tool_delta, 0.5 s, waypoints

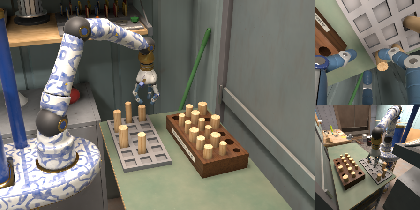R -48 824 1577, 0 100 1, -74 0 67, 43, tips 0 -29 146, 26 14 146, -25 15 147. Base. Camera 989, 0 48 88, 100 0 0

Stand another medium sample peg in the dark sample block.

R604588524500501503500t500500500i501500500m500500500
